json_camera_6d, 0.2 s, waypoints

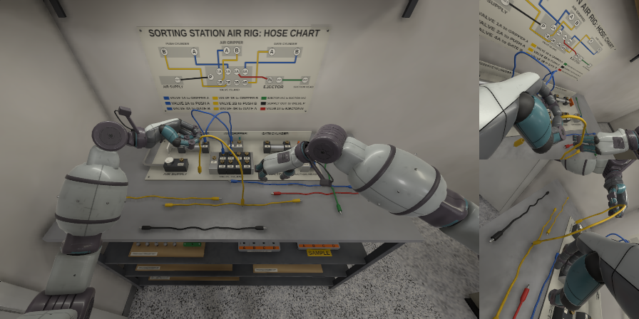R 128 61 705, 5 40 91, -100 -4 8, 44, tips 21 26 153, 34 90 155, 9 90 154. L -129 -61 630, 92 37 10, -14 57 -81, 0, tips 24 -47 134, 28 -65 136, 9 -56 79. Base. Head 0 45. Camera 665, 0 -71 -71
{"right": {"position": [0.128, 0.061, 0.705], "rotation": [-0.070, 0.915, -0.398, -0.996, -0.043, 0.076], "gripper": 0.044, "thumb": [0.021, 0.026, 0.153], "index": [0.034, 0.090, 0.155], "middle": [0.009, 0.090, 0.154]}, "left": {"position": [-0.129, -0.061, 0.630], "rotation": [0.358, -0.736, -0.575, -0.138, 0.567, -0.812], "gripper": 0.000, "thumb": [0.024, -0.047, 0.134], "index": [0.028, -0.065, 0.136], "middle": [0.009, -0.056, 0.079]}, "base": [0.000, 0.000, 0.000], "head": [-0.001, 0.785]}

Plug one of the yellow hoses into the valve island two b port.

{"right": {"position": [0.128, 0.061, 0.705], "rotation": [-0.070, 0.915, -0.398, -0.996, -0.043, 0.076], "gripper": 0.045, "thumb": [0.021, 0.025, 0.153], "index": [0.034, 0.091, 0.155], "middle": [0.009, 0.090, 0.154]}, "left": {"position": [-0.130, -0.061, 0.631], "rotation": [0.359, -0.735, -0.575, -0.136, 0.568, -0.812], "gripper": 0.000, "thumb": [0.028, -0.070, 0.120], "index": [0.033, -0.043, 0.120], "middle": [0.009, -0.055, 0.079]}, "base": [0.000, 0.000, 0.000], "head": [0.000, 0.785]}
